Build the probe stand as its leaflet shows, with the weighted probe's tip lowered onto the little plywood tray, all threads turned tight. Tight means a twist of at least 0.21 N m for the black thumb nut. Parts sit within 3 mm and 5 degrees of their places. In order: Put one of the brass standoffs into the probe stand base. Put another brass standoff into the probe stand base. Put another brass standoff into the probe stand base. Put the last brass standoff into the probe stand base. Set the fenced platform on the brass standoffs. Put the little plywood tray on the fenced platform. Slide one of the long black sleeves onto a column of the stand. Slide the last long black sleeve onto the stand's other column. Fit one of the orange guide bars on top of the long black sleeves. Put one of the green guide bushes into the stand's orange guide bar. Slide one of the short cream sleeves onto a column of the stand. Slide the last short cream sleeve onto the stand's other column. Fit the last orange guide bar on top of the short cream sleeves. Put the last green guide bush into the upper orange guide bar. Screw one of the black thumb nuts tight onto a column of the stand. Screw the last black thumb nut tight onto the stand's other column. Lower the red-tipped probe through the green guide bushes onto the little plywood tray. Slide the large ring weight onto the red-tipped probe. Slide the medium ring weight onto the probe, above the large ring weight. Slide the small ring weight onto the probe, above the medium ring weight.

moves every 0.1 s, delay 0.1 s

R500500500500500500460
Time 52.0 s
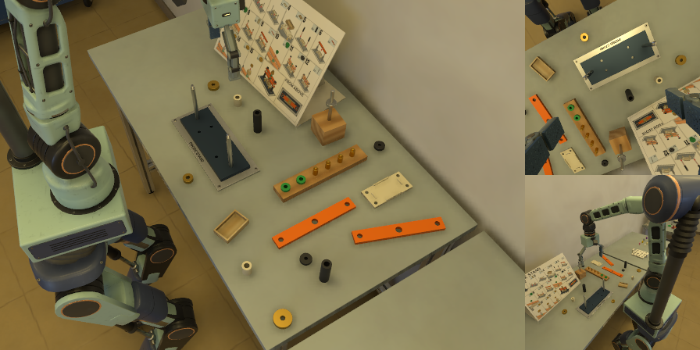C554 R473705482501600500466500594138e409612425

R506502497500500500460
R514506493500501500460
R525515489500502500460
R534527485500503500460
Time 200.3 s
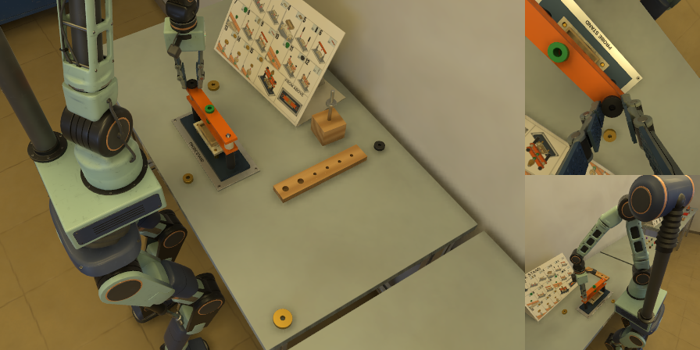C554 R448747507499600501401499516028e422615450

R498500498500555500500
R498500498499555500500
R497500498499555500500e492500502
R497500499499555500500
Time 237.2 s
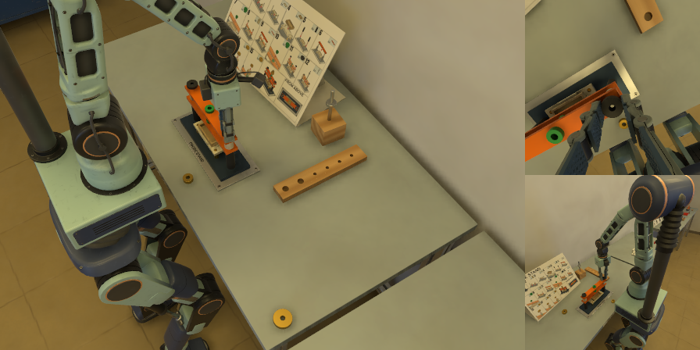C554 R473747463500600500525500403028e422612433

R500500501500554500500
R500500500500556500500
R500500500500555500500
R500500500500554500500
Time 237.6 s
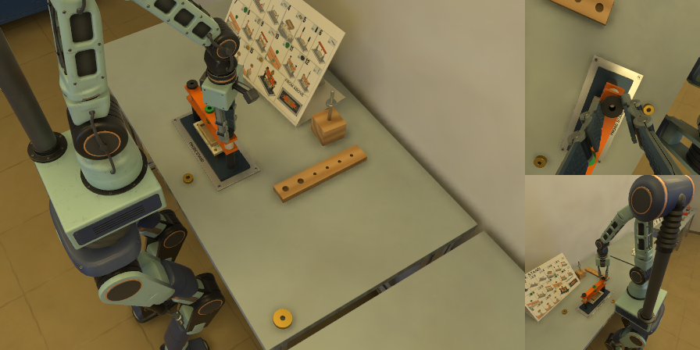C554 R473747463500600501454501411028e422612433

R500500500499554500500
R500500500499555500500
R499500499500555500500
R499500499500555500500
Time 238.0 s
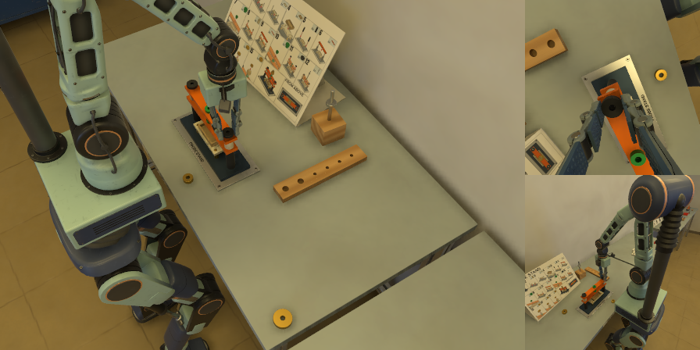C554 R473747463501600500401501483028e422612433

R499500499500556500500
R499500499500555500500
R499500499500554500500
R498500499500555500500
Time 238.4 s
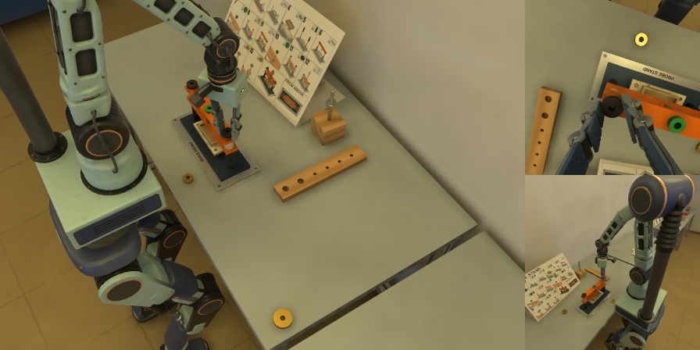C554 R474747463501600500421500562028e422612433

R498500499500554500500
R498500500500555500500
R498500500499555501500
R498500500500554501500
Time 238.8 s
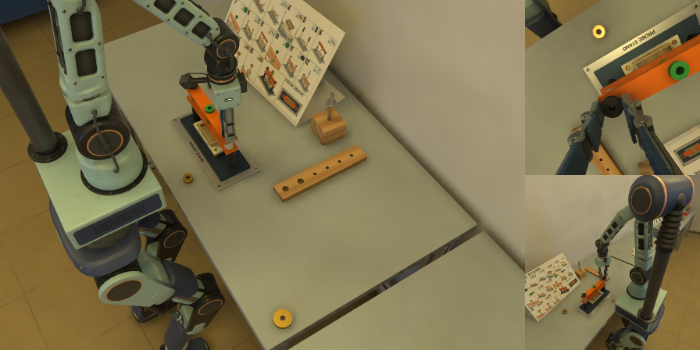C554 R474747463501600500492500600028e422612433

R498500500500554500500
R498500500500554500500
R498500501500554501500
R498500501500555501500
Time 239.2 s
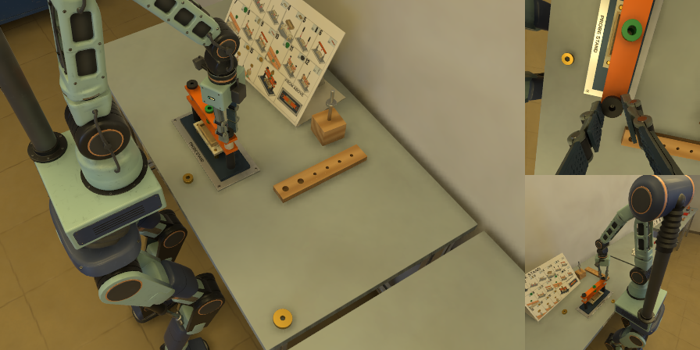C554 R474747463501600500568500574028e422612433

R498500501500555500500
R498500501500555500500
R499500501500554500500
R499500501500554500500
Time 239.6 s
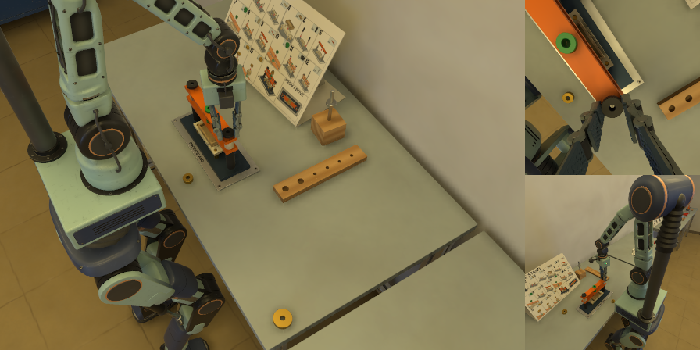C554 R473747463500600500600500500028e422612433

R499500501500555500500
R499500501500550500500
R499500501500531500500
R500500501500511500500
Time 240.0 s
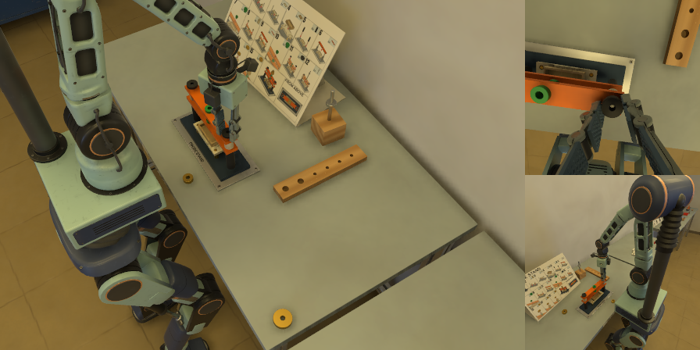C554 R473747463500600500573500431028e422612433

R500500501500502500500
hold
R500500501500496500510
R500500501500475500500
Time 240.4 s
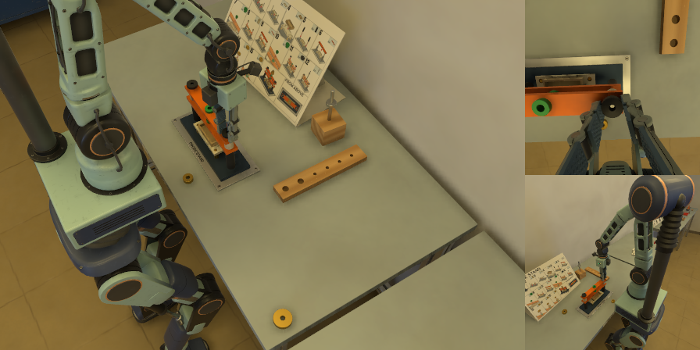C554 R473747463500600500570500428028e422612433

R500500501500453500500
R500500500500443500500
R500500500500441500500
R500500500500441500500
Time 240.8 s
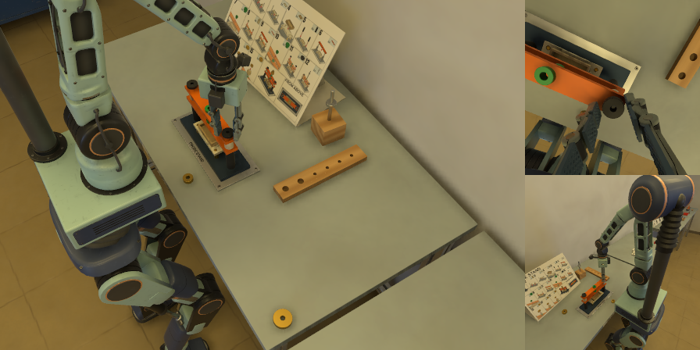C554 R473747463500600500598500478038e422612433

R500500500500441501500
R500500500500441501500
R500500500500441500500
R500500500501441500500
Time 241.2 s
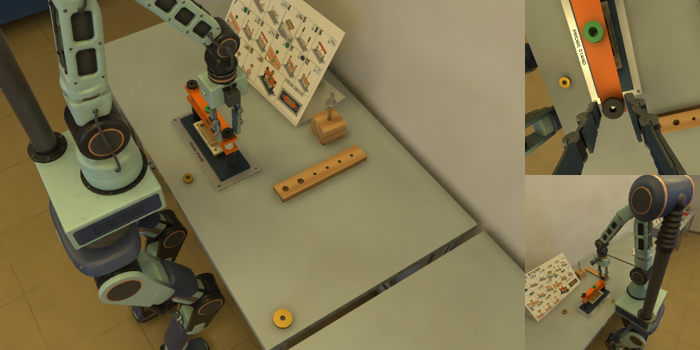C554 R473747463500600499571500570038e422612433

R500500500500441500500
R500500500500442500500
R500500500500441500500
R500500500500441500500
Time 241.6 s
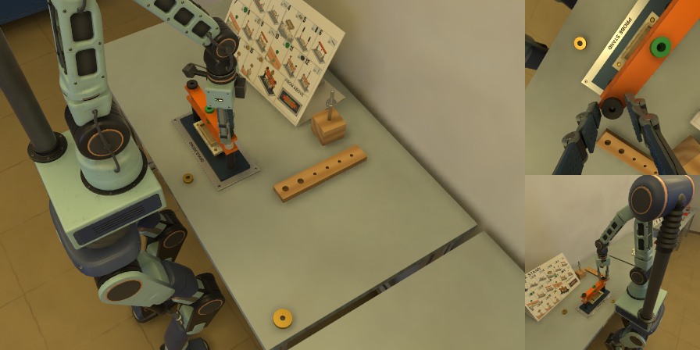C554 R473747463501600500490500599038e422612433

R500500500500442500500
R500500500500441500500
R500500500500441500500
R500500500500442500500
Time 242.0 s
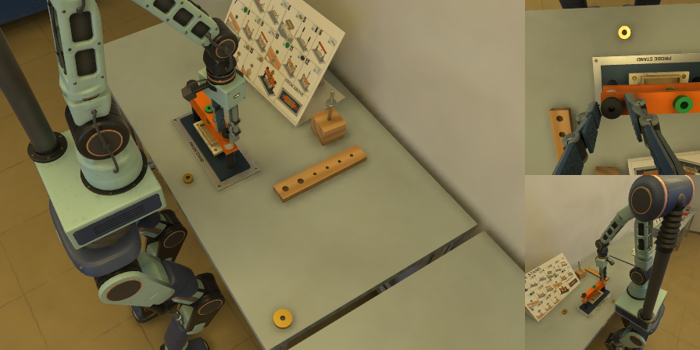C554 R473747463501600500416501555038e422612433

R500500500500442500500
R500500500500441500500
R500500500500442500500
R500500500500441500500
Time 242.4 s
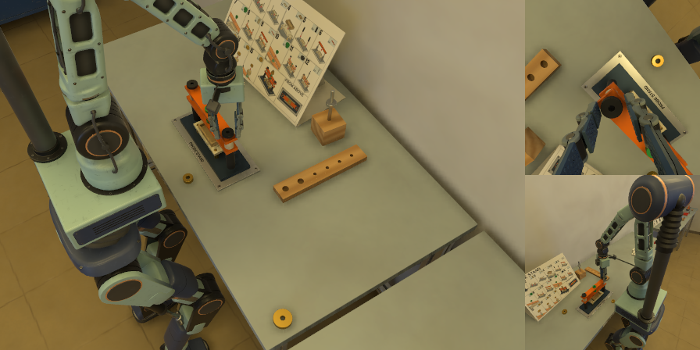C554 R473747463501600501405501470038e422612433

R500500500500441500500
R500500500500441500500
R500500500500441500500
R500500500500441500500
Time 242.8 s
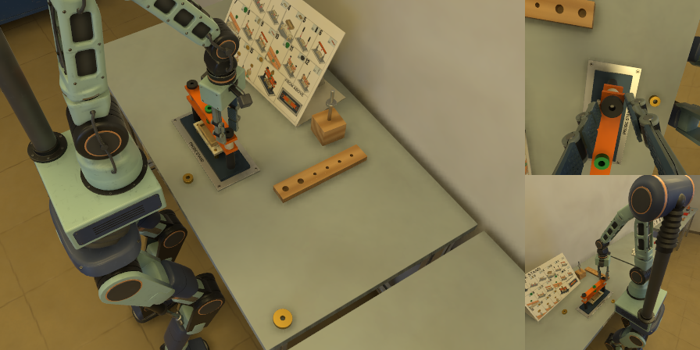C554 R473747463500600501463501407038e422612433

R500500500500446500480
R500500500500466500500
hold
hold
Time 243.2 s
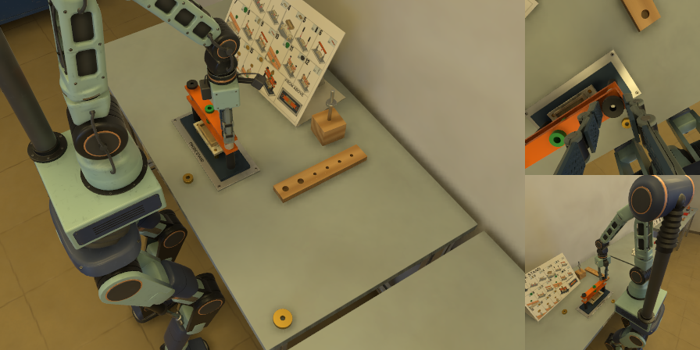C554 R473747463500600500526500403029e423612433

hold
hold
R500500501500504500500
R500500501500523500500
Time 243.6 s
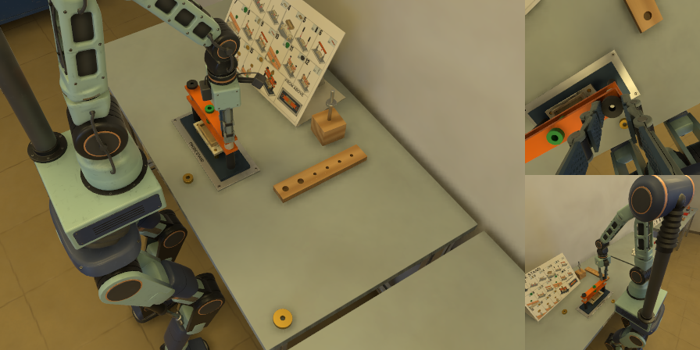C554 R473747463500600500525500403028e423612433

R500500501500544500500
R500500500500554500500
R500500500500555500500
R500500500500554500500
